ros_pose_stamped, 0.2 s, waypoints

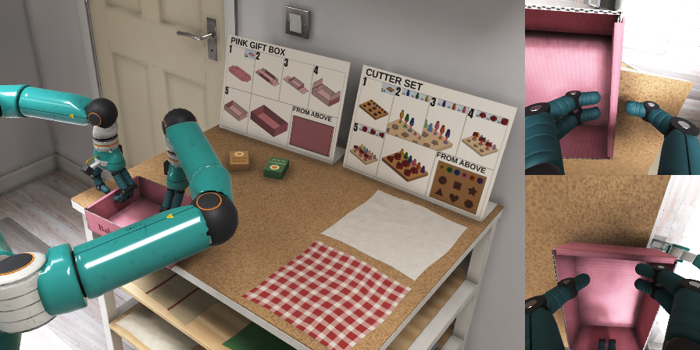R 550 -110 86, -1 1 -100, -97 -25 0, 60, tips 0 -39 137, 12 38 139, -12 38 139. L 520 123 50, -1 0 -100, -12 99 1, 30, tips 0 24 130, 12 -23 130, -12 -23 131. Base. Camera -197 -973 897, 65 55 -53, 64 -76 0
right_pose: {position: {x: 0.5500, y: -0.1102, z: 0.0862}, orientation: {x: -0.789, y: 0.614, z: 0.007, w: 0.003}}
right_gripper: {position: 0.0599}
right_thumb: {thumb_x: 0.0000, thumb_y: -0.0392, thumb_z: 0.1375}
right_index: {index_x: 0.0115, index_y: 0.0378, index_z: 0.1385}
right_middle: {middle_x: -0.0115, middle_y: 0.0377, middle_z: 0.1386}
left_pose: {position: {x: 0.5201, y: 0.1231, z: 0.0504}, orientation: {x: 0.058, y: -0.998, z: -0.002, w: 0.004}}
left_gripper: {position: 0.0300}
left_thumb: {thumb_x: 0.0000, thumb_y: 0.0243, thumb_z: 0.1298}
left_index: {index_x: 0.0115, index_y: -0.0228, index_z: 0.1305}
left_middle: {middle_x: -0.0115, middle_y: -0.0229, middle_z: 0.1307}
base: {forward: 0.0000, left: 0.0000, turn_left: 0.000}

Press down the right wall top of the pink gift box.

right_pose: {position: {x: 0.5512, y: -0.1239, z: 0.0846}, orientation: {x: -0.795, y: 0.607, z: 0.004, w: -0.003}}
right_gripper: {position: 0.0603}
right_thumb: {thumb_x: 0.0000, thumb_y: -0.0393, thumb_z: 0.1374}
right_index: {index_x: 0.0115, index_y: 0.0382, index_z: 0.1389}
right_middle: {middle_x: -0.0115, middle_y: 0.0376, middle_z: 0.1387}
left_pose: {position: {x: 0.5200, y: 0.1231, z: 0.0425}, orientation: {x: 0.058, y: -0.998, z: -0.003, w: 0.004}}
left_gripper: {position: 0.0303}
left_thumb: {thumb_x: 0.0000, thumb_y: 0.0244, thumb_z: 0.1297}
left_index: {index_x: 0.0115, index_y: -0.0234, index_z: 0.1303}
left_middle: {middle_x: -0.0115, middle_y: -0.0235, middle_z: 0.1306}
base: {forward: 0.0001, left: 0.0000, turn_left: 0.000}
